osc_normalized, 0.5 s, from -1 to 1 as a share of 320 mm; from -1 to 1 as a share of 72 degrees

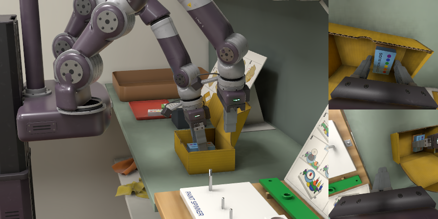R 440 -292 167, 7 26 -96, 3 96 26, 0. L 427 -44 40, 18 0 -98, 4 100 1, 64. Base. Camera -5 -1613 584, 19 95 -26, 98 -21 -2

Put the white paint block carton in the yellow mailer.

[0.000, 0.000, 0.000, 0.000, 0.000, 0.000, 0.90, -0.018, 0.088, 0.168, 0.000, 0.000, 0.000, -0.35, 0.000, 0.000, 0.000]
